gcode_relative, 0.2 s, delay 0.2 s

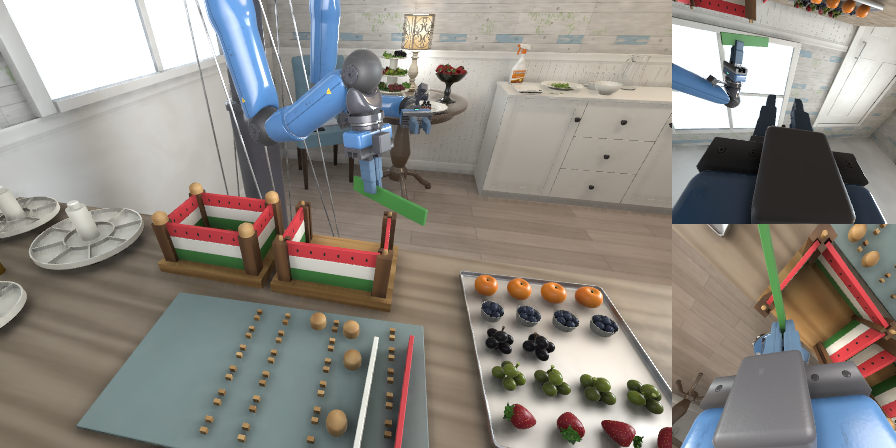R 492 -251 210, 19 -5 -98, -26 -97 0, 7. L 452 130 221, 54 -84 0, 84 54 0, 24. Base. Camera 768 -806 539, -46 68 -57, 83 55 -1

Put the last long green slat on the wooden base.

T1 G91 G1 X-19.8 Y-4.0 Z-4.6 A0.0 B-0.1 C8.1 S0.0
